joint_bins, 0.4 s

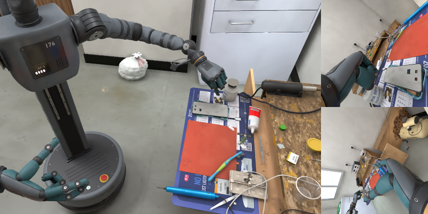R joints 39 32 -8 94 -88 69 -112, 513 -91 301, -11 99 2, 91 11 -39, 96, tips 15 -12 123, 24 105 124, 6 106 125, -10 40 66, -22 39 60. L joints -33 52 41 91 95 -30 -57, 404 534 89, 50 22 -84, -87 18 -46, 0, tips 21 -44 81, 18 -47 124, 6 -43 74, -10 -40 67, -22 -38 59. Torso joints 589. Camera 891 -103 820, -56 40 -73, 59 81 0

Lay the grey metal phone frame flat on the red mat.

128 128 128 128 128 128 128 255 128 128 128 128 128 128 128 128 128 128 128 128 128 128 128 157 119 110 100 159 93 58 0 128 128 128 128 128 128 128 128 128 128 128 128 128 128 128 128
